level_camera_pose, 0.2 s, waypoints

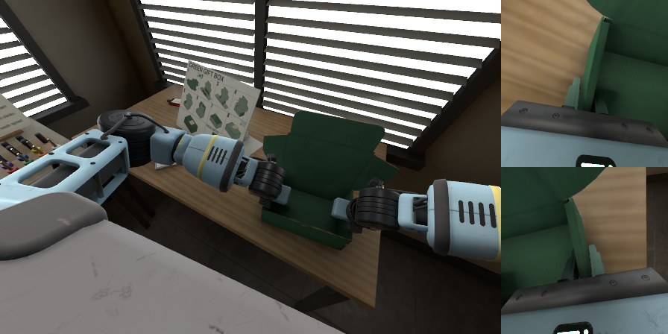R 284 512 255, 15 92 37, 93 0 -37, 19. L 67 514 329, 14 91 38, 93 1 -37, 18. Base. Head 22 48. Camera 536, 0 74 67, 100 0 0
R571628314515592537593500463019 L517628332514591538593501463018 B500500500 E500500

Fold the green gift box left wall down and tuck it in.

R571621313515592537593500463026 L517620332515591538593500462029 E497499
